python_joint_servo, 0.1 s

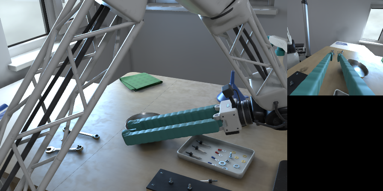R joints -9 33 110 40 101 23, 485 329 87, -82 50 -29, 52 85 0, 28. Torso joints 154. Camera 335 -423 569, 22 88 -43, 96 -27 -6
arm.servo_j([-0.163, 0.578, 1.925, 0.690, 1.768, 0.407])
arm.gripper.move(0.028)
torso.move(0.154)

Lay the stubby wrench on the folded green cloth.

arm.servo_j([-0.234, 0.557, 1.975, 0.688, 1.746, 0.389])
